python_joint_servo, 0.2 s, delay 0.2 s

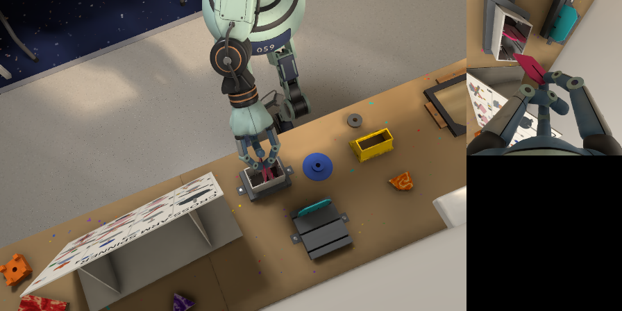R joints 28 11 123 -88 -21 70, 487 -181 175, 65 -1 -76, 76 0 65, 12, tips 0 28 101, 8 2 145, -6 2 145. Torso joints 232. Base. Camera 763 -260 955, -37 3 -93, 31 95 -10
arm.servo_j([0.487, 0.186, 2.148, -1.543, -0.360, 1.216])
arm.gripper.move(0.012)
arm.move_thumb(0.000, 0.028, 0.101)
arm.move_index(0.008, 0.002, 0.145)
arm.move_middle(-0.006, 0.002, 0.145)
torso.move(0.232)
base.move(0.000, 0.000, 0.000)

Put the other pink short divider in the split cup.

arm.servo_j([0.546, 0.192, 2.152, -1.609, -0.450, 1.194])
arm.move_index(-0.005, 0.001, 0.139)
arm.move_middle(0.007, 0.000, 0.138)
